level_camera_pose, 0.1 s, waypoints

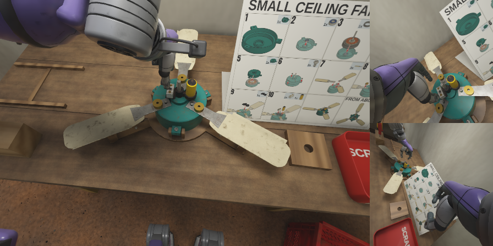R 440 143 162, 1 100 0, -60 0 80, 16, tips 17 25 106, 17 69 108, 6 44 74, -10 40 66. L -37 306 295, 0 100 1, -13 1 -99, 25, tips 15 -19 125, 15 -75 126, 6 -44 74, -10 -40 66. Base. Head 6 61. Camera 467, 0 88 48, 100 0 0
R610536291501600500440500580016t500500500i500500500m500500500r500500500 L491577324500600501487501401025t500500500i500500500m500500500r500500500 B500500500 E500500

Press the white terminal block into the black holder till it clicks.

R610536291500600500439500579016t501499501i500501501m500500499 L491576324500600501489501401025t500501500 E505497
